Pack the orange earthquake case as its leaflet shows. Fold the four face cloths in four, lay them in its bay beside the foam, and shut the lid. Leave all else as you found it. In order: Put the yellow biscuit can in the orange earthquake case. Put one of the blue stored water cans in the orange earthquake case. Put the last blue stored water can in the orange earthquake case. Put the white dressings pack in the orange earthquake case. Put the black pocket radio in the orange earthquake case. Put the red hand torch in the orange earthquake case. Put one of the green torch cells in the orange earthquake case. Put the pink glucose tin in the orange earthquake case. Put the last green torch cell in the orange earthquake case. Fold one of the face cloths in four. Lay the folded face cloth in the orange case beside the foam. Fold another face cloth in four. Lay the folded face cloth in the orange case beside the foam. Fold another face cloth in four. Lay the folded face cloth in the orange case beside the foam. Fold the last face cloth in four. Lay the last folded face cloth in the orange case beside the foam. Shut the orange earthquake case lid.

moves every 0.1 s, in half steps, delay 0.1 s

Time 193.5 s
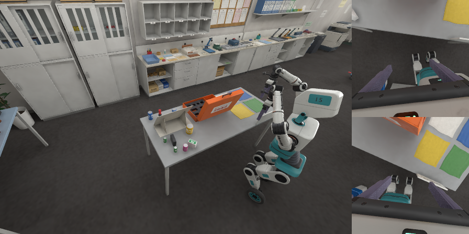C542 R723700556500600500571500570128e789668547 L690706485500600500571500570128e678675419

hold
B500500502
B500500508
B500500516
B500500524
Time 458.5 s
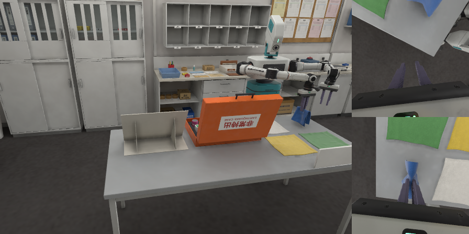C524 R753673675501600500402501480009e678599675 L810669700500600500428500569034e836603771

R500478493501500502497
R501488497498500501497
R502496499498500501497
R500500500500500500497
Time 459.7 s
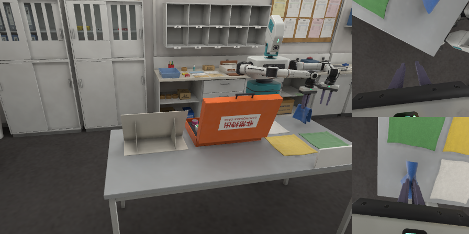C524 R753668673500600500402500480009e678597675 L810669700500600500428500569034e836603771

hold
hold
hold
hold
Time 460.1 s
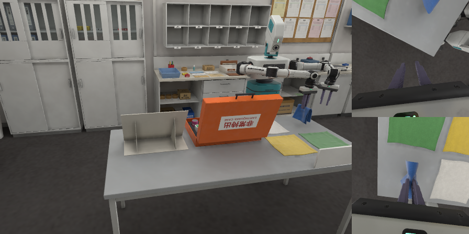C524 R753668673500600500402500480009e678597675 L810669700500600500428500569034e836603771

hold
hold
hold
hold
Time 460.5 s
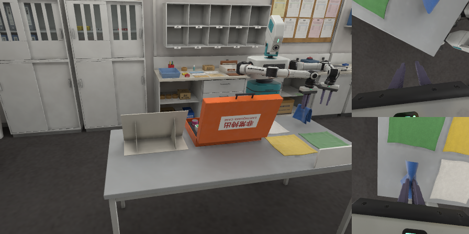C524 R753668673500600500402500480009e678597675 L810669700500600500428500569034e836603771

hold
hold
hold
hold
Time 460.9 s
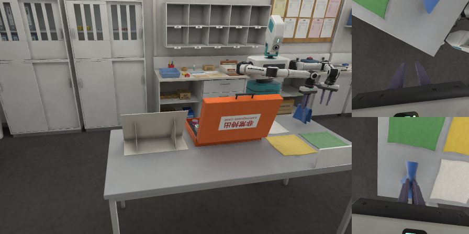C524 R753668673500600500402500480009e678597675 L810669700500600500428500569034e836603771

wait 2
R485500491
R466500482
R448500472500502500497 L500500500
R437500467500504500500
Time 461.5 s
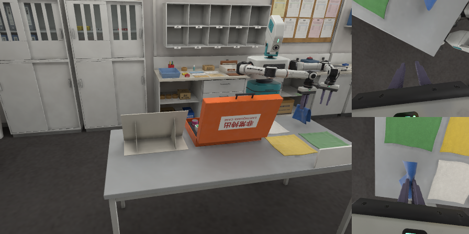C524 R748668671500600500402500480009e674596673 L810669700500600500428500569034e836603771

R434498465
R431498464501502502497
R431500464501502502497
R434500465501504502497
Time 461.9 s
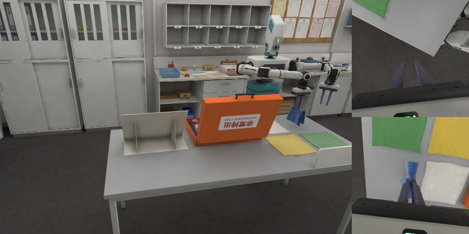C524 R733667663500600500402500483009e660596668 L810669700500600500428500569034e836603771

R434500465501504502497
R431500464501502502497
R431500464500502500497
R432502466500502500497e440492499
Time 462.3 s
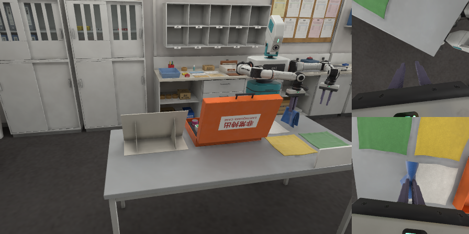C524 R718667655500600500401500484009e646596665 L810669700500600500428500569034e836603771

R433504467500502500497e439496502
R433506467502502499497e436504504
R433508467501500497497
R433508467501500497497
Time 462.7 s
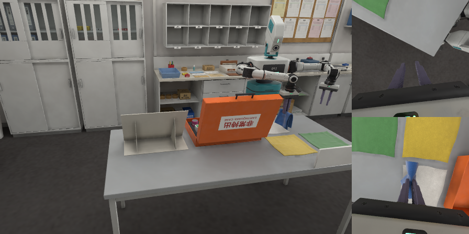C524 R703668648502600500401502486009e631596666 L810669700500600500428500569034e836603771

R432508470
R431508469501500497500
R433508467502500496500
R433506467502502496500
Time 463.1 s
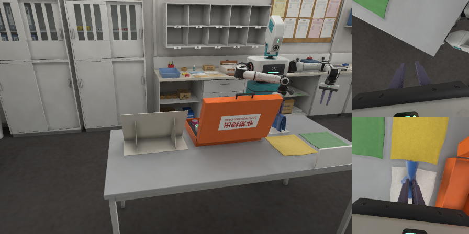C524 R688670641504600501401505485009e617598669 L810669700500600500428500569034e836603771

R431506469501502497500
R431508471499500496497
R431508476501500494497
R430508481501500494500
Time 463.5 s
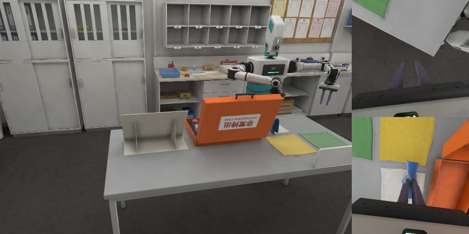C524 R673672635508600502401508485009e606600673 L810669700500600500428500569034e836603771

R430508484501500494497
R428508485502502492497e448504534
R428508485502502492497e453504534
R428508485502500492497e459504532
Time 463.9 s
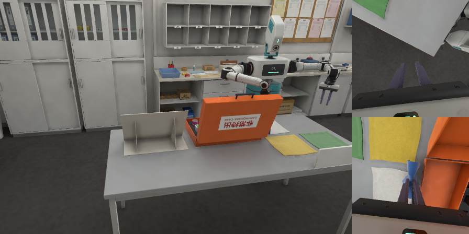C524 R657674632513599503402514486009e594602680 L810669700500600500428500569034e836603771

R431514486503500493497
R432520485501500494497
R432524485501500494497
R432528485501500494497
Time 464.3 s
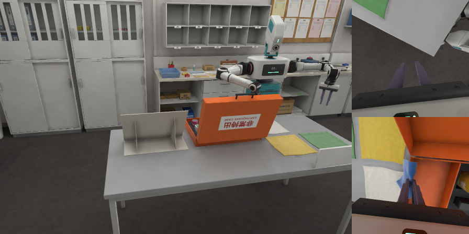C524 R642677629518598504403519486009e587604686 L810669700500600500428500569034e836603771

R434530486501500494497
R436534487499500496497
R441542486499500498497
R446550488500500500497
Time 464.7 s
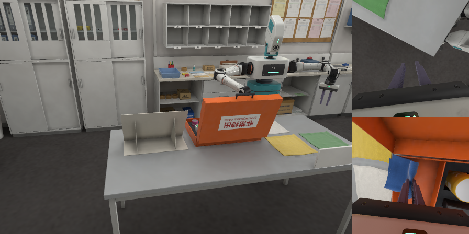C524 R627684626522597504404522486009e583607691 L810669700500600500428500569034e836603771

R456552491499500503500
R464550493
R474542493499502506500
R482532495
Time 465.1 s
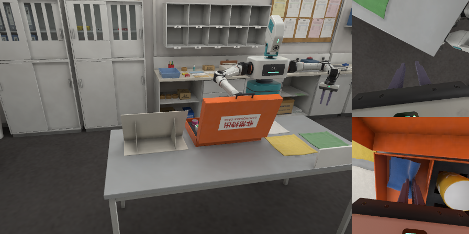C524 R618696624520598504403521486009e583611691 L810669700500600500428500569034e836603771

R492516498499500503497
R496506501
hold
hold
R497500499500504500514
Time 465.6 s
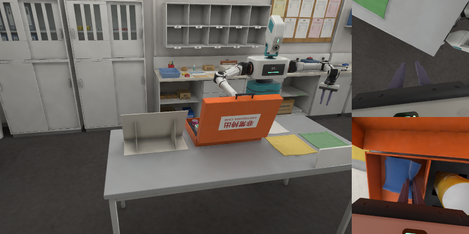C524 R616699624518598504403519486009e583612690 L810669700500600500428500569034e836603771

R497500499500506500512
R494498499501504502500
R492496498501502504500
R488492496
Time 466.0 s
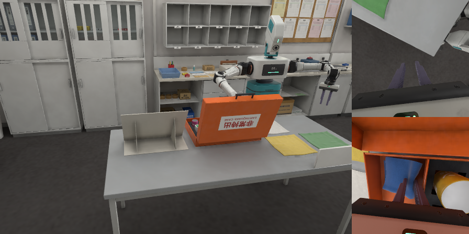C524 R616698624518598504402518489022e583612690 L810669700500600500428500569034e836603771

R486488497498500504500
R486482497497500507500
R489476498498500508500
R494464499498500511500
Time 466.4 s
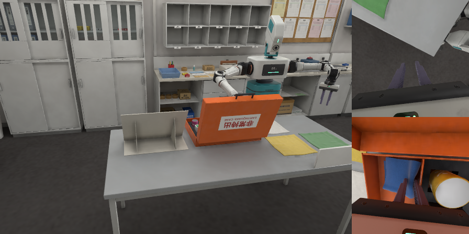C524 R613696623514599502402514489021e582611691 L810669700500600500428500569034e836603771

R499452503499500513500
R509438513498500516500e493470504
R521428529497502517500e491466511
R536428548498514511500
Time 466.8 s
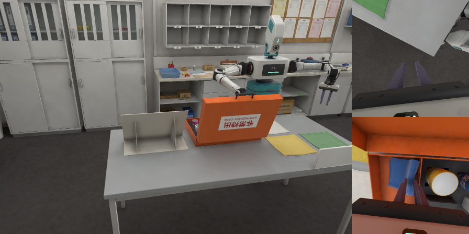C524 R613686624505600501401505489021e581606692 L810669700500600500428500569034e836603771

R543438558499524503500
R529464541502518499500
R512488514
hold
